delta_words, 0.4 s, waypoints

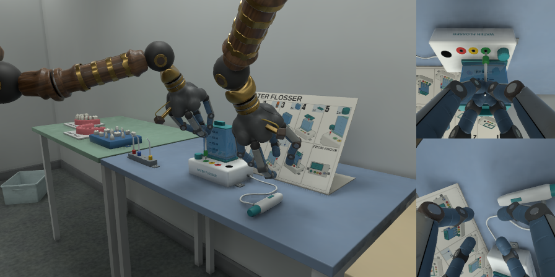R 172 252 794, 43 85 31, -86 27 44, 60, tips 0 -40 179, 40 0 179, 0 40 179, -40 0 178. L -17 206 987, 41 83 38, -91 40 11, 0, tips 0 9 179, 10 0 179, 0 -9 179, -9 0 179. Base. Camera 365, 0 23 97, 100 1 0

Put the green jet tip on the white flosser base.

R right 0 tipaway 0 close 1t500500500i500500500m500499500r500500500 L down 10 tipaway 1 open 1t500489494i484500490m500516490r516500490 B500500500
